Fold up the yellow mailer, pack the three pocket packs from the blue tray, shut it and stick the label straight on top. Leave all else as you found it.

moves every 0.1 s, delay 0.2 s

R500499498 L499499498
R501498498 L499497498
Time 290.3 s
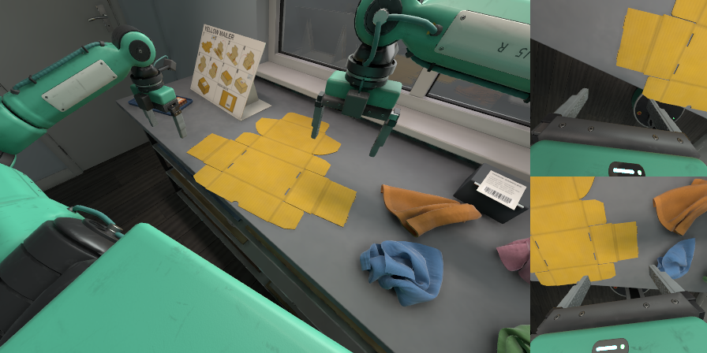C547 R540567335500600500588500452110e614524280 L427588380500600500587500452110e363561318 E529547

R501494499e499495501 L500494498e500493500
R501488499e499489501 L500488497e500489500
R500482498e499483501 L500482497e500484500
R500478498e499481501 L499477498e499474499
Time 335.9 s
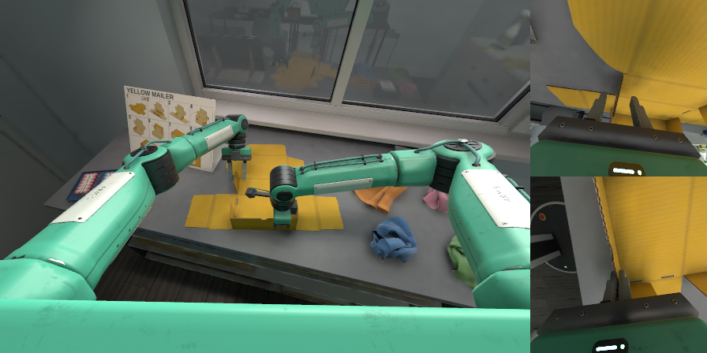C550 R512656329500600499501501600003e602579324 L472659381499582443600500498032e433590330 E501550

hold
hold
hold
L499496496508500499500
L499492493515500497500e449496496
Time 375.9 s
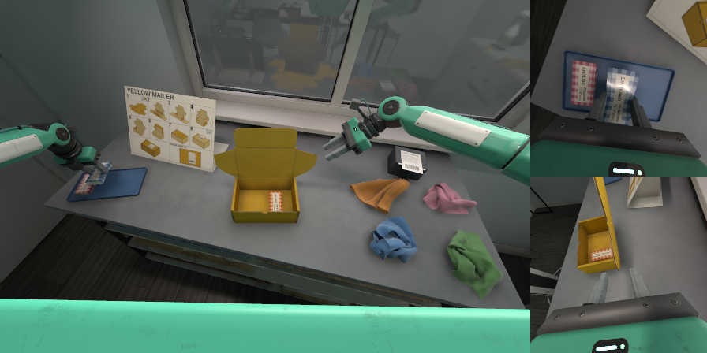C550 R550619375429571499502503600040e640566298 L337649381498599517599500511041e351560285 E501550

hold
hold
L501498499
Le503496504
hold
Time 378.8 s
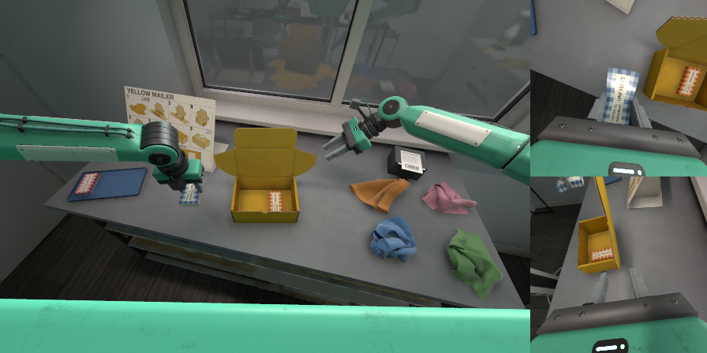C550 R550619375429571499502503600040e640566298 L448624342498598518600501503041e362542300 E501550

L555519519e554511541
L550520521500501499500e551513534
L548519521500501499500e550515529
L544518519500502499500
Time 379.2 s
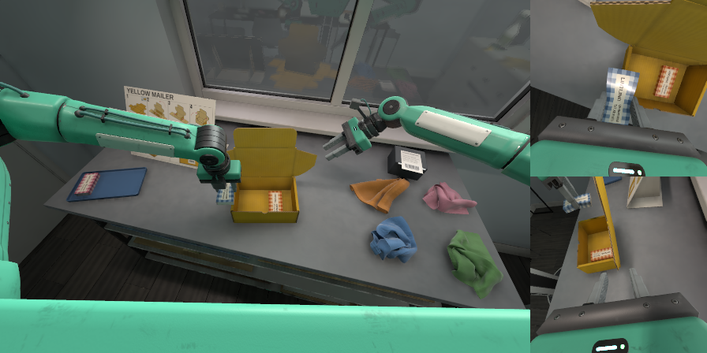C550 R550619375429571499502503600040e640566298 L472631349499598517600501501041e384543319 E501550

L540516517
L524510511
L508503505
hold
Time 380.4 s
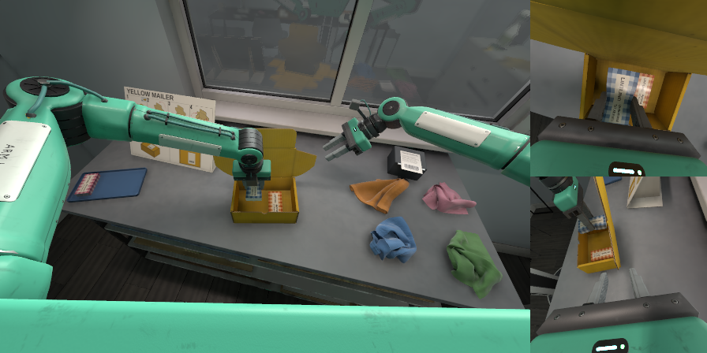C550 R550619375429571499502503600040e640566297 L490639358500598517600500499041e405551331 E501550

L498516499
L498534498e508520503
Re498504502 L498554498e511530504
L498559499e514537503
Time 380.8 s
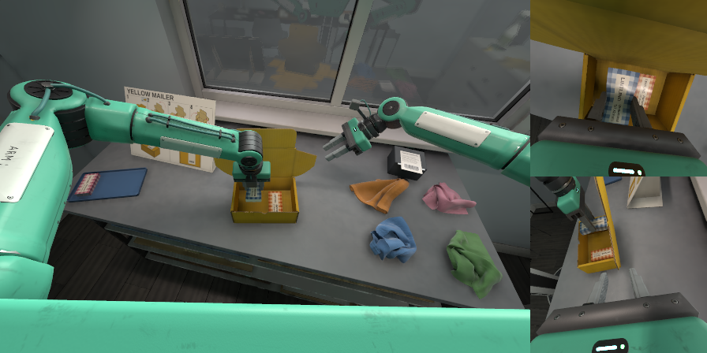C550 R550619375429571499502503600040e640566298 L489644358500599517600500499041e405553331 E501550

L498546498e509530501
L499525498501500500520
L500508499
L499502498500500500500
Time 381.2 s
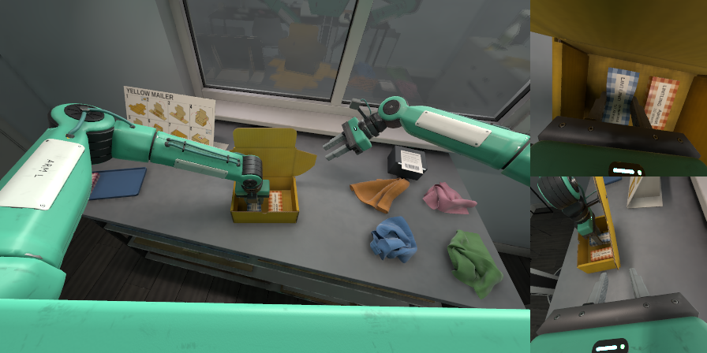C550 R550619374429571499502503600040e640567297 L489664358500599517600500499041e409565331 E501550

L499499499
hold
hold
hold
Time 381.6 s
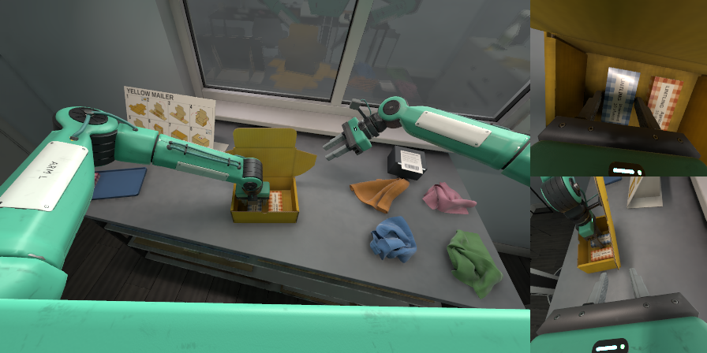C550 R550619375429571499502503600040e640567297 L489665358500598517600500499061e409566332 E501550

L499482499
L499463500
L499446500e491468499
Re498502502 L496442499e489464497
Re498498503 L481455502e478472492
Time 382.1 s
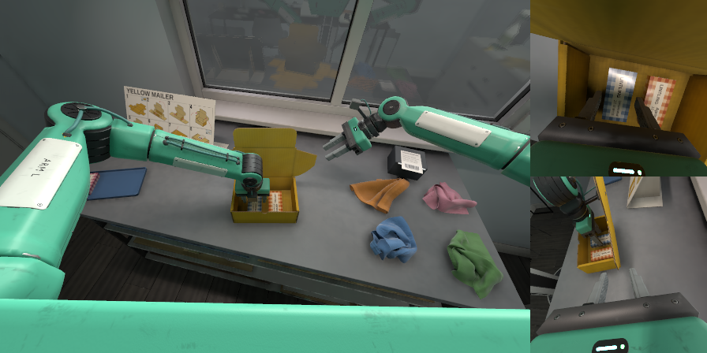C550 R550619374429571499502503600040e640567297 L489658358500598517600500499061e408562331 E501550

L463474504500499500500e466484486
L450485506500498500500e458490481
L447486506500498500503e457489478
L445486506
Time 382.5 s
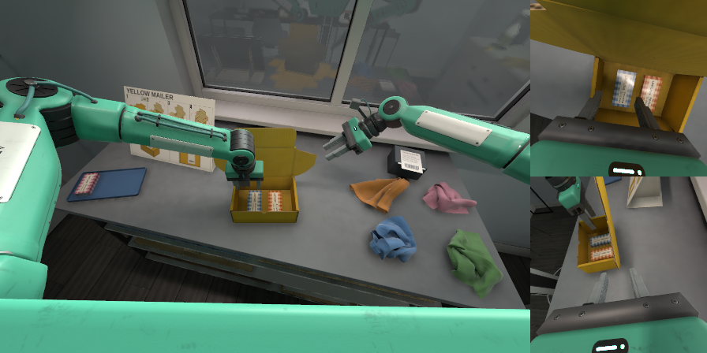C550 R550619375429571499502503600040e639566298 L482640359500598518600500500061e398550328 E501550

L444487507
L441490507500499501500
L439493507500498500500e461497468
L437496508500498500500e464497467
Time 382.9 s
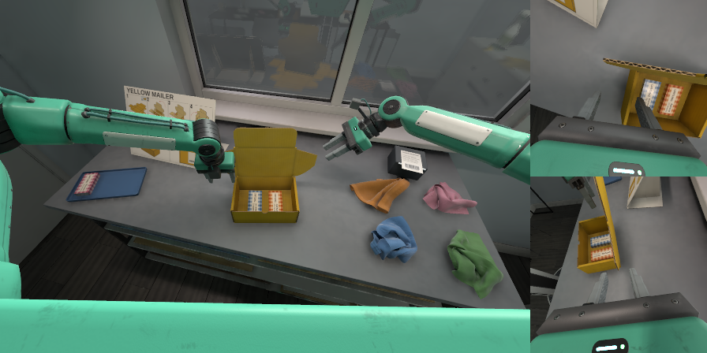C550 R550619375429571499502503600040e640566298 L460634362500598518600500501064e380547317 E501550

L436497509e466500466
L435499508500499501500e470504467
L434499508500498501500e473503467
L433500508e476504468
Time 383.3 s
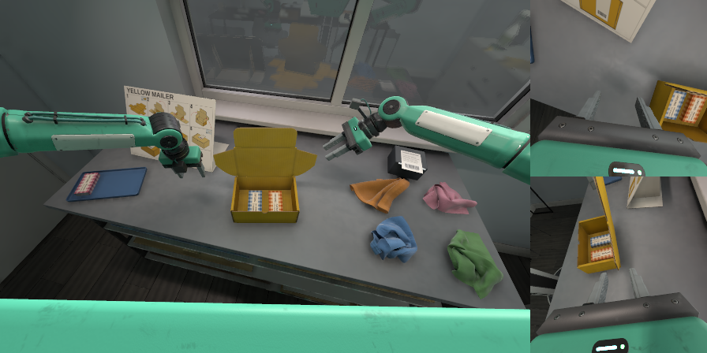C550 R550619375429571499502503600040e640566298 L434632365500598517600500503064e364546303 E501550

L433499508e480504471
L433499509501499500500
L433500509501498500500
L433500508
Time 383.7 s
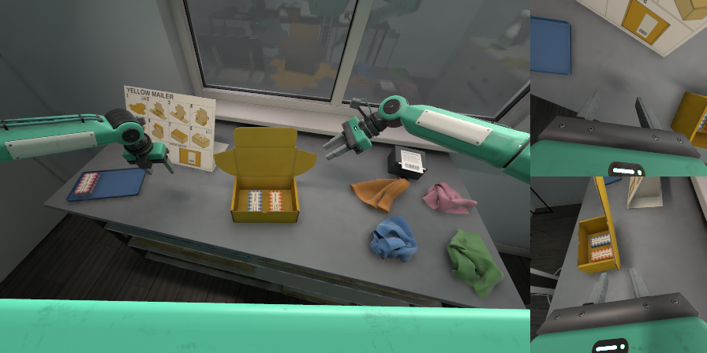C550 R550618375429571499502503600040e640566298 L406632368499599517600500505064e353548288 E501550

L434500508500498501500e493502486
L434500508
L436500509
L437502508500499501500
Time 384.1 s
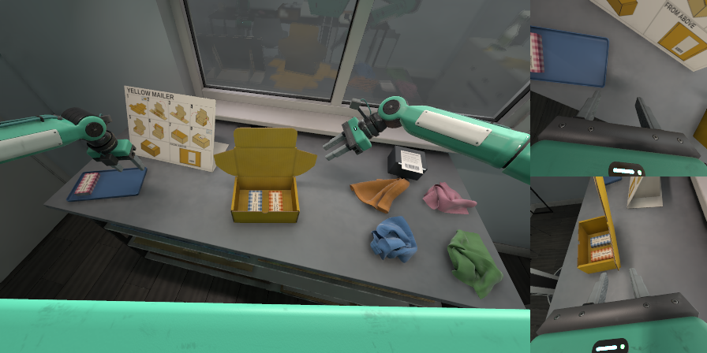C550 R550619375429571499502503600040e640566298 L378633372499599517600499507064e348550279 E501550

L439505507501498501500
L441508507501498501500e503506507
L443511506500498501500e506506513
L446512507e509508519
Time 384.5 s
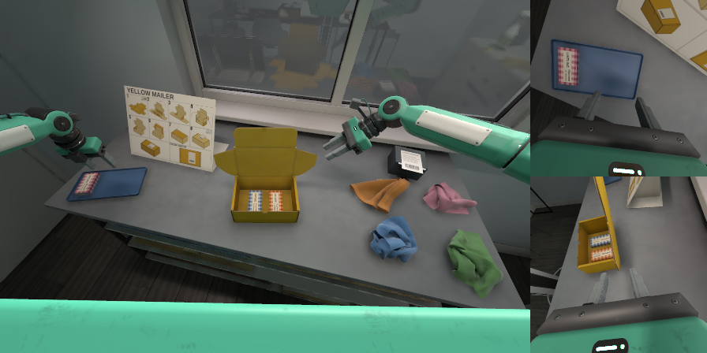C550 R550619375429571499502503600040e640566298 L351634376499599517600500509064e346553276 E501550

L448513507501499501500e511513521
L451513506501498501500e512516524
L457512505e515517525
L474507503
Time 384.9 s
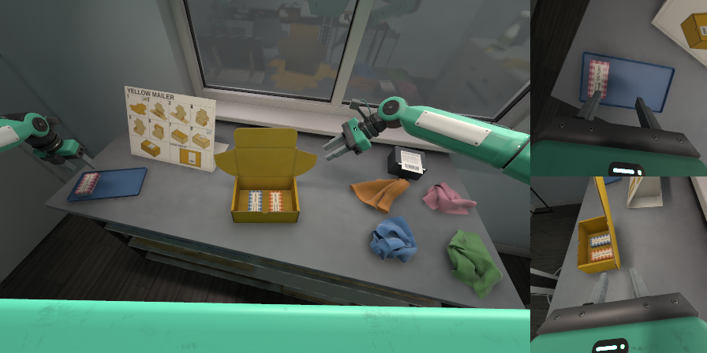C550 R550619375429571499502503600040e640566298 L328640378498599517599500511064e349556282 E501550

hold
hold
hold
hold
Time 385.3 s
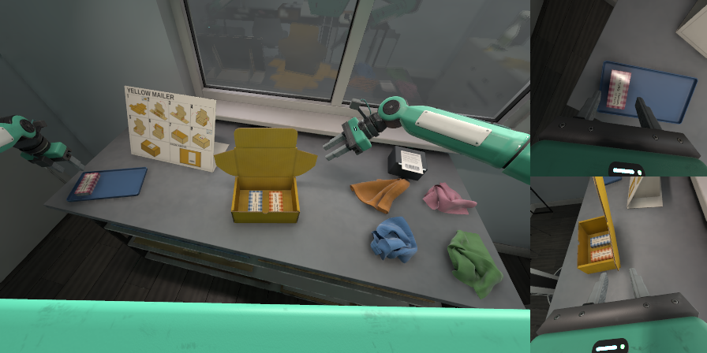C550 R550619375429571499502503600040e641566298 L316644380498598517599500512064e353561288 E501550

hold
L502498499
L503498499
hold
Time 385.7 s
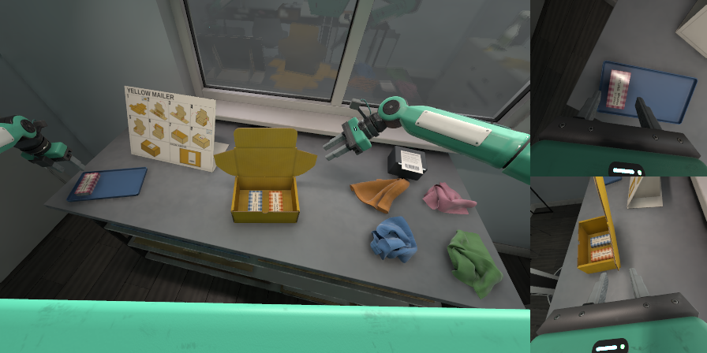C550 R550619375429571499502503600040e640566298 L316643380498598517599500512064e353561288 E501550

hold
L501498498
hold
L501507498
L502526498
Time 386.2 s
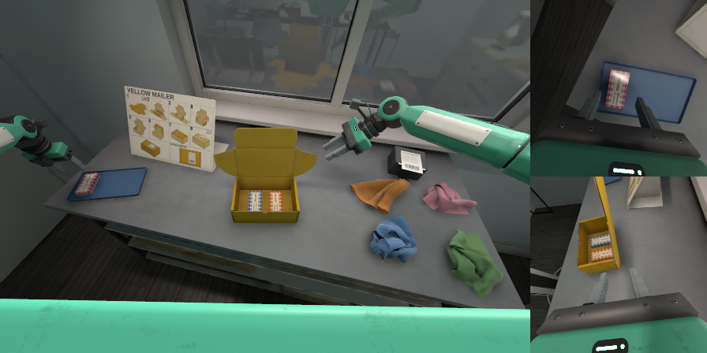C550 R550619375429571499502503600040e640566298 L316643380498598517599500512064e352561288 E501550

L502541497
L502543498
L501534498500500500500
L501523498
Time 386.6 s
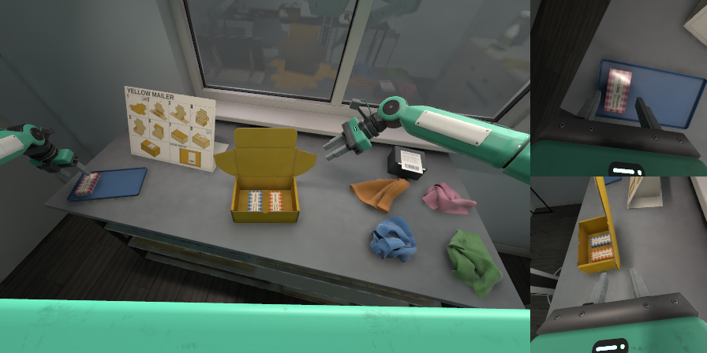C550 R550619375429571499502503600040e640566298 L317653380498598517599500512064e354566290 E501550

L501513498
hold
hold
L501498499500500500478
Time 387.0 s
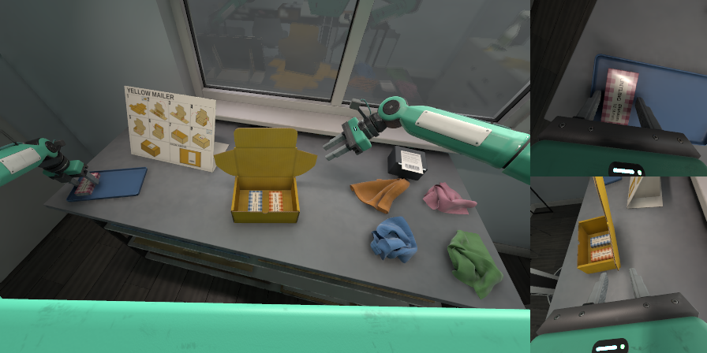C550 R550619375429571499502503600040e640566298 L317665379498599517599500512064e358574293 E501550

hold
hold
hold
L501497498
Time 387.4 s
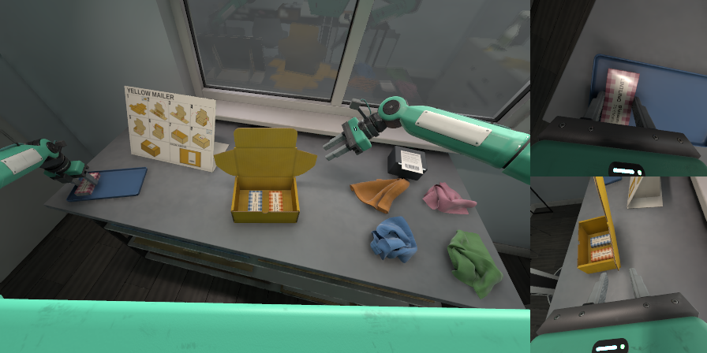C550 R550619375429571499502503600040e640566298 L317665380498599517599500512042e358574294 E501550

L501489498e499493501
L501479499e497485499
L501463500
L502454500
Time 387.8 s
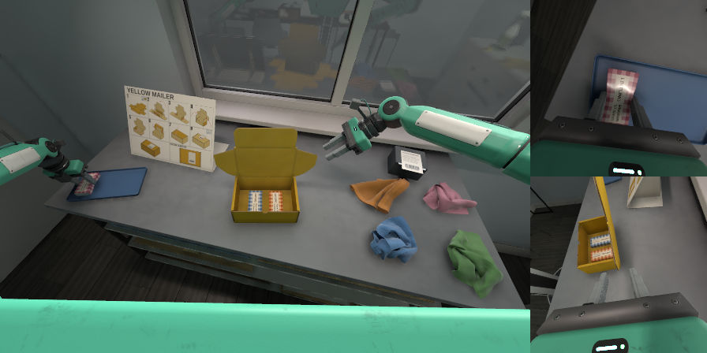C550 R550619375429571499502503600040e640566298 L317663379498599517599500512043e358573293 E501550

L501464498
L501485498
hold
hold
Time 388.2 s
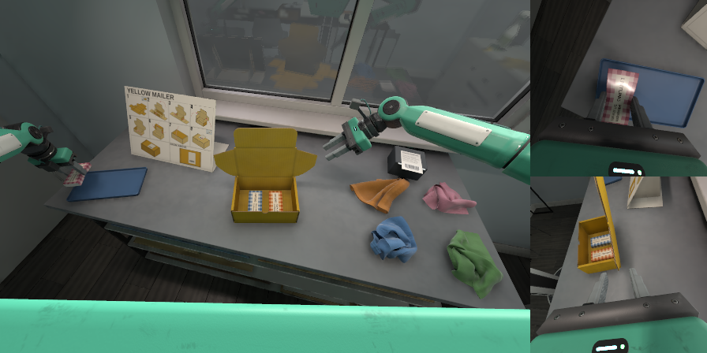C550 R550619375429571499502503600040e640566298 L317648379498598517599500512043e353563289 E501550

hold
hold
hold
hold
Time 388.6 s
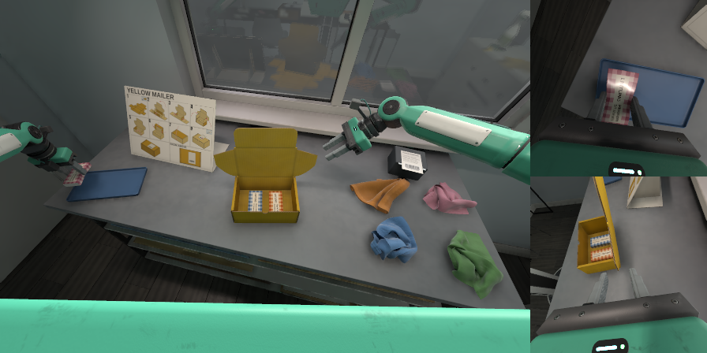C550 R550619375429571499502503600040e640566298 L317649379498599517599500512043e353563289 E501550

L520494493500501500500
L540490488
L551486483500501500500e485480474
L553486482500501500500
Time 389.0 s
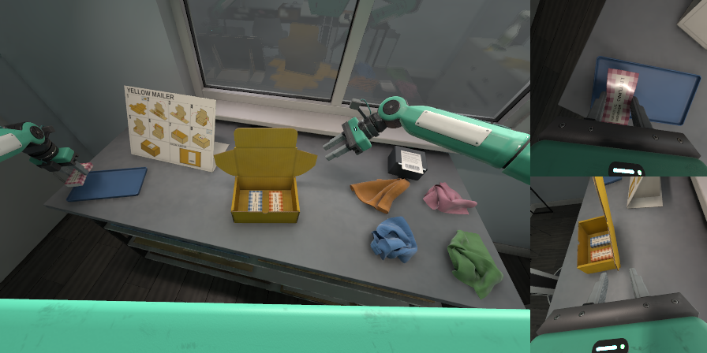C550 R550619374429571499502503600040e641566297 L322648378498599517599500511043e352562286 E501550

L555487482
L558488481500502499500
L559486481
Re498501503 L560485480e497493491
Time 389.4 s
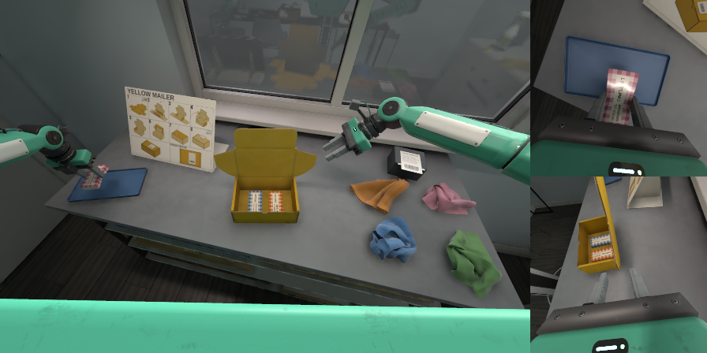C550 R550619375429571499502503600040e640566298 L343644372498598517599501510043e346556276 E501550

L562485479499501500500e499493497
L564485479e500493499
L565486479499501499500
L566486479500502499500
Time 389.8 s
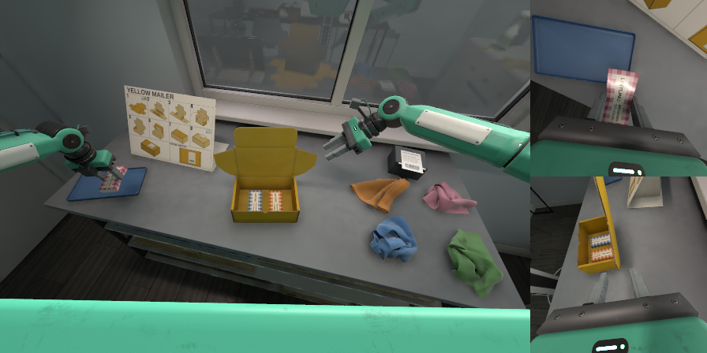C550 R550619375429571499502503600040e640565298 L368637364498598517600501508043e344553270 E501550

L566485479
L566485478e508493519
L566486478499501499500e511490525
L567486478e515489531
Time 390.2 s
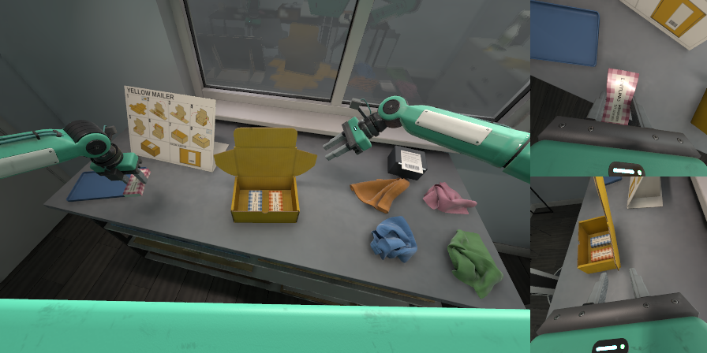C550 R550619375429571499502503600040e640565298 L395632356498598518600500507043e345551272 E501550

L567485478499502499500e518489535
Re498503501 L566485478e524489539
L566487480e529488544
L565489482500501500500e535490547
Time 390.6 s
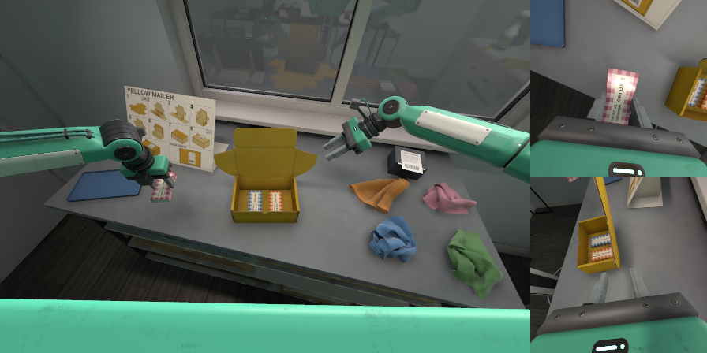C550 R550619375429571499502503600040e640566298 L423627347499598517600500505043e350547283 E501550

L566494489500502500500e542492551
L565501496e548496552
L562508507499501499500e554500550
L559514514499501499500
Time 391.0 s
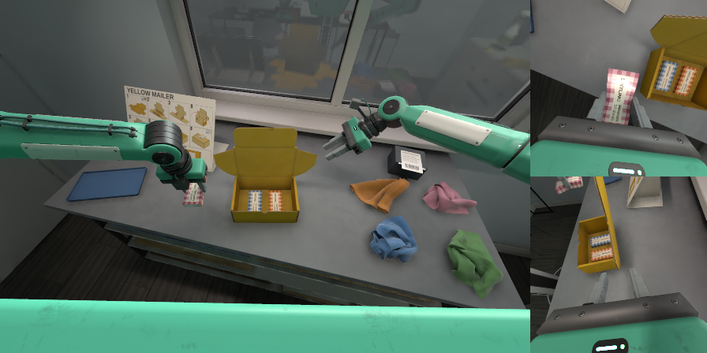C550 R550619375429571499502503600040e640566298 L450623342499598518600501503043e364542302 E501550

L556517518
L553518519500502499500
L551517519e552514528
L548517518e549514523
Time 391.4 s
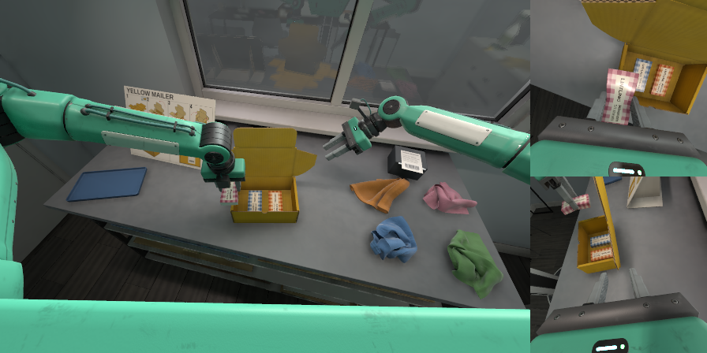C550 R550619375429571499502503600040e640566298 L475629348499599517600501502043e386544321 E501550

L545516518501501500500e548515519
L540515517e541514514
L524508511501501499500
L508502504
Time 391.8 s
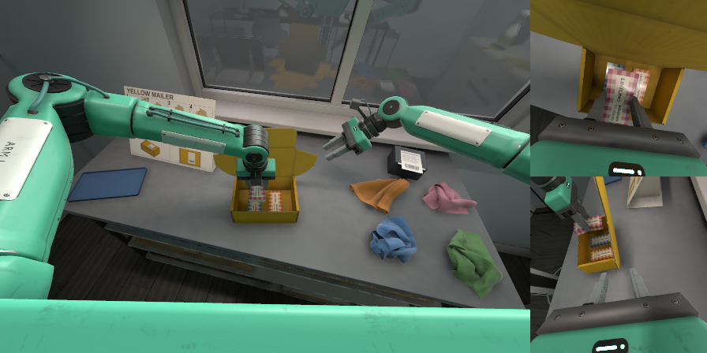C550 R550619375429571499502503600040e640566298 L495636356499599517600501501043e407550331 E501550

hold
hold
hold
hold
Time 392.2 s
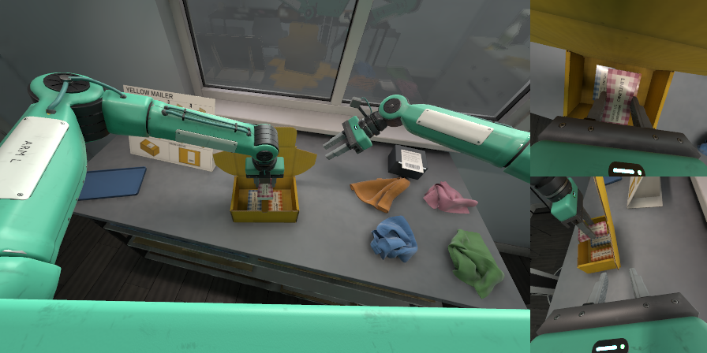C550 R550618374429571499502503600040e640565298 L499637358500599517600500500043e413551333 E501550

L499500500
L497500499
hold
hold
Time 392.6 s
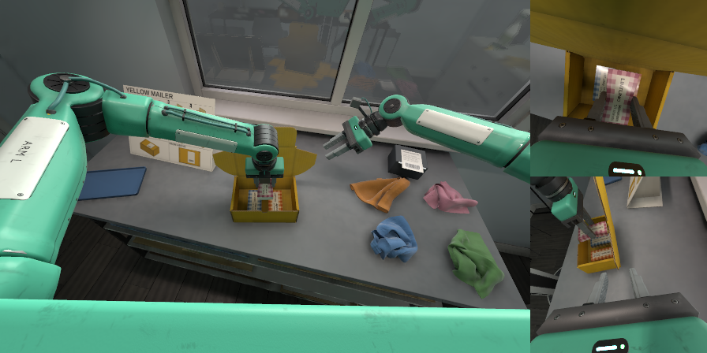C550 R550618374429571499502503600040e640565298 L499637358500598517600500500043e413551333 E501550

hold
hold
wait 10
L500516499
L500534498
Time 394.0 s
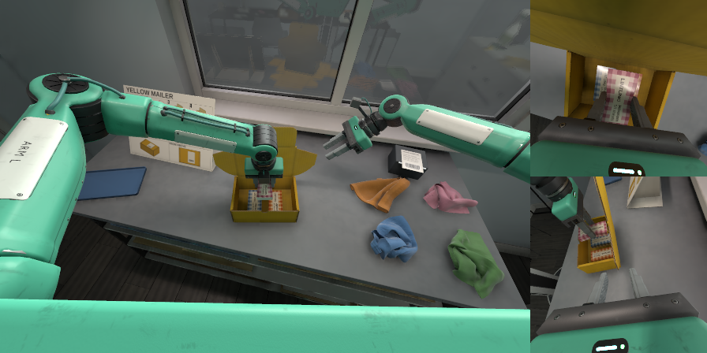C550 R550618375429571499502503600040e640565298 L499637358500598517600500500043e412551333 E501550

L499545498e509527502
L499544498e509527501
L499533498e509520501
L499521498500500500519e505515500
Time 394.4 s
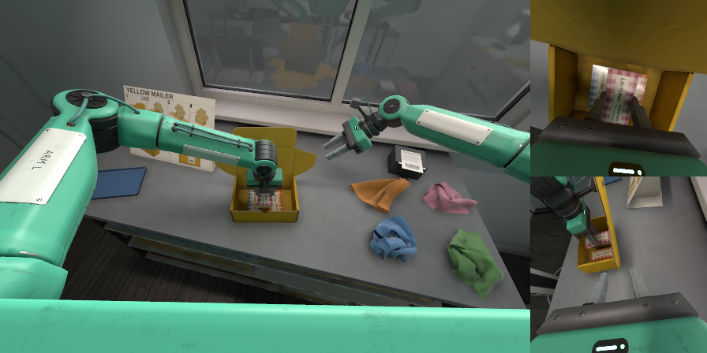C550 R550619375429571499502503600040e640566297 L499652358500599517600500500043e414559333 E501550

L499508499
hold
L499499499
hold
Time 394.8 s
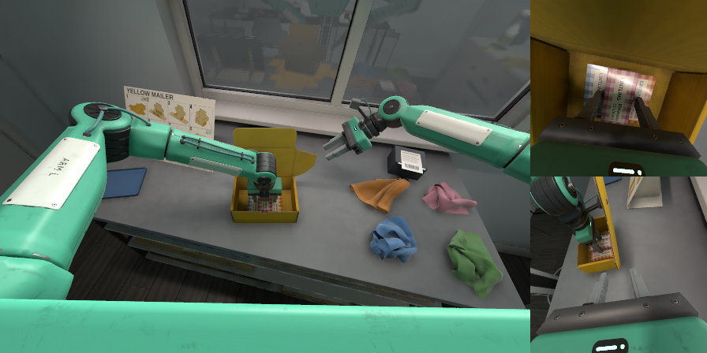C550 R550619374429571499502503600040e640566298 L499660358500599517600500500062e417565334 E501550

hold
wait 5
L499482499
L499464499
L499454499e494472500
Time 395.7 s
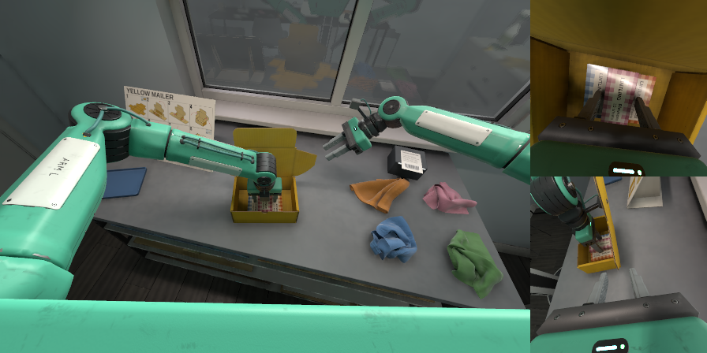C550 R550619374429571499502503600040e640566298 L499660358500599517600500500062e417565334 E501550

L497457498
L487469497
L477482496
L469489495
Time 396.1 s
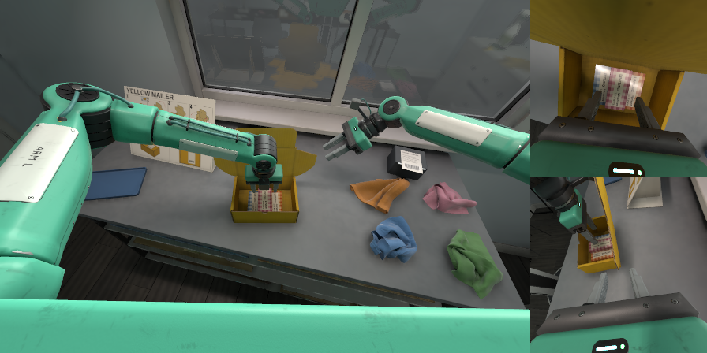C550 R550619375429571499502503600040e640566298 L498642358500598517600500500062e413555333 E501550

L467489494500500500478
L465488493e470489488
L464488493
L463487493
